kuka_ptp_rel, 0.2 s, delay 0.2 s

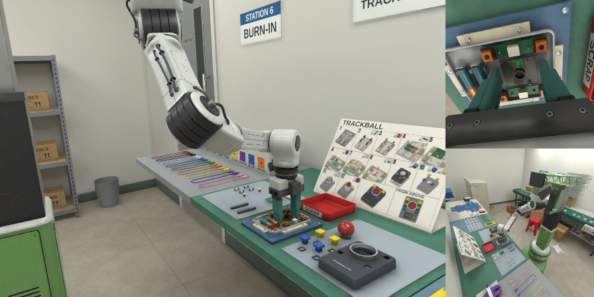R joints 103 57 -129 116 42 -76 120, 606 -216 24, 0 0 -100, 100 1 0, 57. Torso joints 579. Base. Camera 15 -918 440, 47 86 -22, 87 -49 -5

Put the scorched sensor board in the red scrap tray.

GRIP(44.7)
